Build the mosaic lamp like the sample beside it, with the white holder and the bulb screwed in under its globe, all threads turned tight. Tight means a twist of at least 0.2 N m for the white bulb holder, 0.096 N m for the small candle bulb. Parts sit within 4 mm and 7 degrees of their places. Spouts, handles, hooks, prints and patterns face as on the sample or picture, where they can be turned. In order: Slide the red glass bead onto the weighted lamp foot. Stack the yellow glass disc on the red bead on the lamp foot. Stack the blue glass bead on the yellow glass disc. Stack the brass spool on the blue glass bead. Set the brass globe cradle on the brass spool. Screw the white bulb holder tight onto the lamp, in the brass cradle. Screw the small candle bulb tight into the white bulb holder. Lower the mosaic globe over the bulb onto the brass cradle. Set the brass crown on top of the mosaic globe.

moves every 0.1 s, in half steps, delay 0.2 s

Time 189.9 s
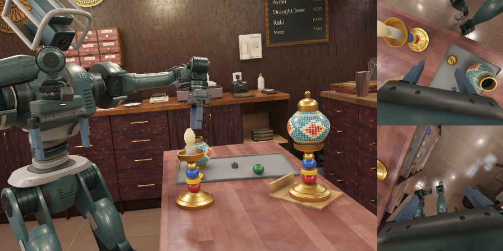C510 R421545450500600500436500423110e353505424 L501555542487597479477517596075e489515628

L513526599496450523500
L513520599499450525500
L512514591500456522500
L510508582500462520500
L508504560499472516500
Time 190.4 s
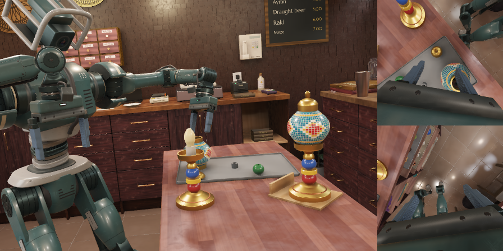C510 R421545450500600500436500423110e353505424 L505564570479592467431510572075e472514648

L504502540500482512500
L502500520501492506500
hold
hold
hold
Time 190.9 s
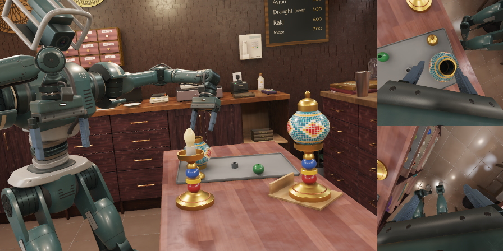C510 R421545450500600500436500423110e353505424 L507565584475589462416500554075e464512654

hold
L488500502e491506508
L474502505
L469512506
L470524504
L482532501
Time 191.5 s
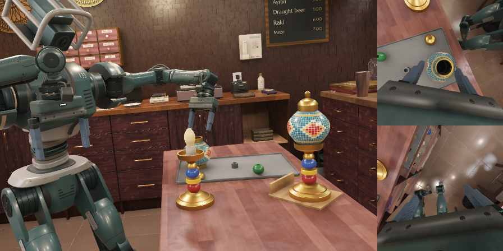C510 R421546450500600500436500423110e353505424 L504565585476589462416500554075e462512656

L492534502
L498532502
L500526500
L500516500
hold
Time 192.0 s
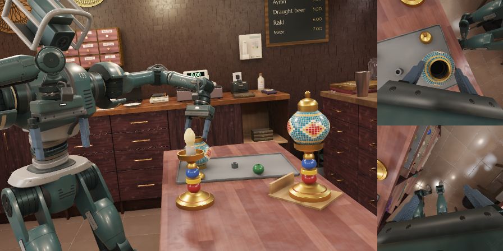C510 R421545450500600500436500423110e353505424 L500573585475589462416500554075e460511657

hold
hold
L502498500500500500471
hold
L500500500
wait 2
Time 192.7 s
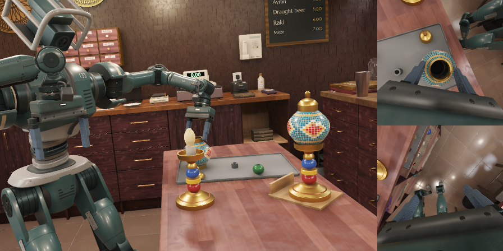C510 R421545450500600500436500423110e353505424 L501575585475589462416500554066e460511657

L500500500
hold
L500500500500500500492
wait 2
L500492500
L500480498
L500460488500496500500
L501442471500490500500
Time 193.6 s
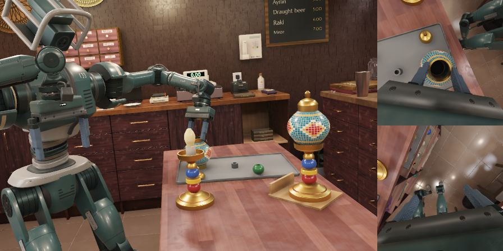C510 R421546450500600500436500423110e353505424 L500575585475589462416500554053e460511657

L501426451502486500500
L500416435502482498500
L498412425500482498500
L497414421500480498500
L498418417500480500500
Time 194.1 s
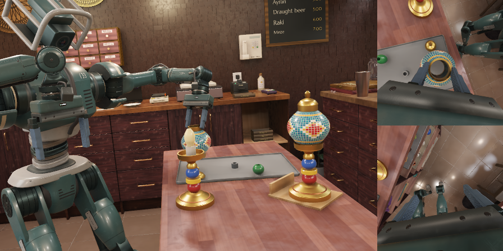C510 R421545450500600500436500423110e353505424 L500559576479590461411499546053e463512655

L497420413500480500500
L497422411498480500500
L497424409498480498500e562490429
L498428407498480498500e562480421
L498430405500480500500
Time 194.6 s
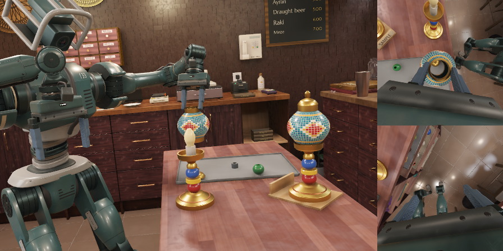C510 R421546450500600500436500423110e353505424 L499538554487590458405500530053e478513643

L497436403498480500500
L497440399498480500500
L496446397498486498500
L494452393498492498500
L492464396
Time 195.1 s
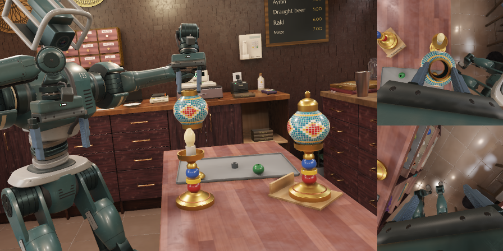C510 R421546450500600500436500423110e353505424 L498523532494590456401500514053e493507619

L493478402
L497492419e506480426
L497500442e501486453
L498502468
L500500488
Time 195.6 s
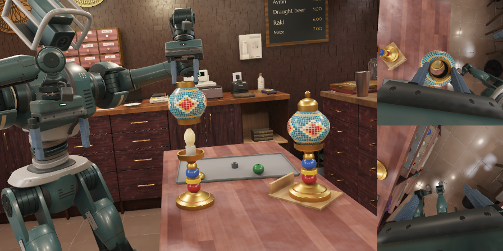C510 R421546450500600500436500423110e353505424 L496514505496589455400500509053e498500594

hold
hold
hold
hold
L498512502
L498528502
